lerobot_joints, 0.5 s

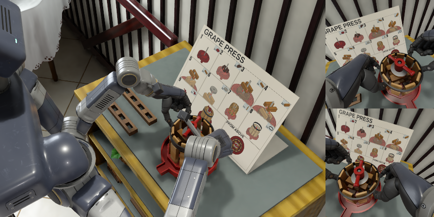R joints 74 79 -88 111 74 -53 47, 488 -208 163, 0 42 -91, 100 0 0, 29, tips 12 16 124, 14 77 125, 6 43 74, -10 40 66, -21 39 60. L joints -44 36 15 102 -8 -93 33, 488 -75 163, 0 -42 -91, -100 -1 0, 29, tips 12 -17 124, 14 -77 125, 6 -44 75, -10 -40 66, -21 -39 59. Torso joints 601. Base. Camera -27 -725 1143, 38 55 -75, 82 -57 0
{"right_j1.pos": 73.7, "right_j2.pos": 79.1, "right_j3.pos": -88.1, "right_j4.pos": 110.7, "right_j5.pos": 73.7, "right_j6.pos": -52.7, "right_j7.pos": 47.0, "right_grip.pos": 30, "right_thumb_x.pos": 12.2, "right_thumb_y.pos": 16.5, "right_thumb_z.pos": 123.9, "right_index_x.pos": 14.2, "right_index_y.pos": 77.4, "right_index_z.pos": 125.3, "right_middle_x.pos": 6.0, "right_middle_y.pos": 43.4, "right_middle_z.pos": 74.2, "right_ring_x.pos": -10.0, "right_ring_y.pos": 40.4, "right_ring_z.pos": 66.2, "right_little_x.pos": -20.9, "right_little_y.pos": 38.9, "right_little_z.pos": 59.7, "left_j1.pos": -43.6, "left_j2.pos": 35.5, "left_j3.pos": 14.6, "left_j4.pos": 102.1, "left_j5.pos": -8.1, "left_j6.pos": -92.8, "left_j7.pos": 33.4, "left_grip.pos": 30, "left_thumb_x.pos": 12.2, "left_thumb_y.pos": -16.7, "left_thumb_z.pos": 124.5, "left_index_x.pos": 14.1, "left_index_y.pos": -77.3, "left_index_z.pos": 125.2, "left_middle_x.pos": 6.4, "left_middle_y.pos": -43.6, "left_middle_z.pos": 74.7, "left_ring_x.pos": -9.7, "left_ring_y.pos": -40.2, "left_ring_z.pos": 66.1, "left_little_x.pos": -21.2, "left_little_y.pos": -38.7, "left_little_z.pos": 59.3, "t1.pos": 601.3, "forward.pos": 0.0, "left.pos": 0.0, "turn_left.pos": 0.0}

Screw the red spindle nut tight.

{"right_j1.pos": 73.6, "right_j2.pos": 78.2, "right_j3.pos": -88.9, "right_j4.pos": 111.0, "right_j5.pos": 72.9, "right_j6.pos": -52.0, "right_j7.pos": 47.1, "right_grip.pos": 29, "right_thumb_x.pos": 20.8, "right_thumb_y.pos": 17.1, "right_thumb_z.pos": 124.5, "right_index_x.pos": 15.4, "right_index_y.pos": 77.1, "right_index_z.pos": 125.5, "right_middle_x.pos": 5.9, "right_middle_y.pos": 42.9, "right_middle_z.pos": 74.4, "right_ring_x.pos": -10.1, "right_ring_y.pos": 40.5, "right_ring_z.pos": 66.8, "right_little_x.pos": -20.6, "right_little_y.pos": 38.9, "right_little_z.pos": 59.8, "left_j1.pos": -43.8, "left_j2.pos": 34.8, "left_j3.pos": 14.5, "left_j4.pos": 102.0, "left_j5.pos": -7.7, "left_j6.pos": -91.8, "left_j7.pos": 33.7, "left_grip.pos": 30, "left_thumb_x.pos": 20.8, "left_thumb_y.pos": -16.6, "left_thumb_z.pos": 125.1, "left_index_x.pos": 15.3, "left_index_y.pos": -76.5, "left_index_z.pos": 125.4, "left_middle_x.pos": 6.4, "left_middle_y.pos": -43.6, "left_middle_z.pos": 74.8, "left_ring_x.pos": -10.5, "left_ring_y.pos": -40.3, "left_ring_z.pos": 65.7, "left_little_x.pos": -21.0, "left_little_y.pos": -38.6, "left_little_z.pos": 59.3, "t1.pos": 601.5, "forward.pos": -0.2, "left.pos": 0.1, "turn_left.pos": 0.0}
